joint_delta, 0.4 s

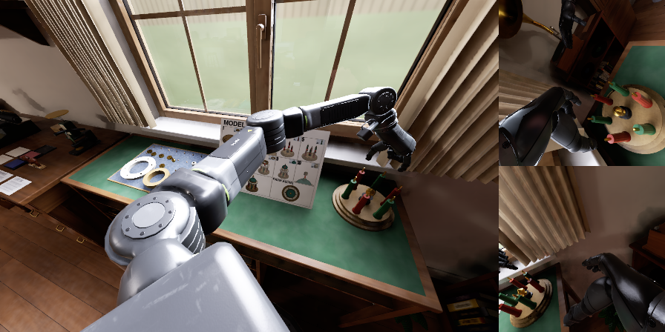R joints 70 50 -62 79 -78 41 -146, 629 -198 198, 1 80 -60, 100 -4 -4, 96, tips 15 -12 123, 21 106 124, 4 106 125, -13 107 122, -28 104 102. L joints 89 28 -75 57 99 -65 -56, 659 142 194, 23 7 -97, -24 97 2, 51, tips 15 -2 125, 15 -93 126, 6 -43 75, -10 -40 66, -21 -39 59. Torso joints 268. Base. Head 54 41. Camera 75 66 583, 40 61 -68, 80 -59 -5

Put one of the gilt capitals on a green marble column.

R502500500500500501501500 L498720466829436556723483t500488500i500513500m501500501r500500499l500500500 T499 B500500500
